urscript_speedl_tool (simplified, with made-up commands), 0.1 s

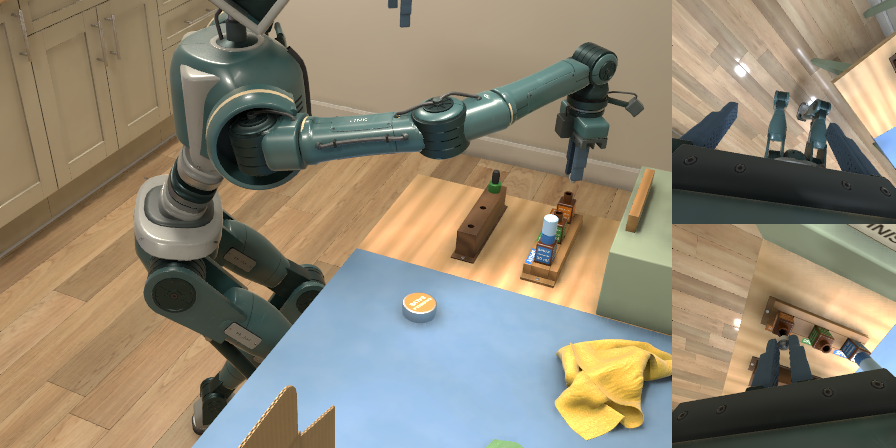R 438 755 1329, 0 100 0, 15 0 -99, 13. L 132 586 1711, 0 100 0, 15 0 -99, 110. Base. Camera 1687, 0 55 84, 100 0 0

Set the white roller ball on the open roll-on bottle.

right: speedl(in_tool([-0.009, -0.005, 0.076, 0.00, 0.00, 0.00]), a=5)
right: rq_move(254)
left: speedl(in_tool([0.000, 0.000, 0.000, 0.00, 0.00, 0.00]), a=5)
left: rq_move(0)
set_base([0.000, 0.000, 0.00])
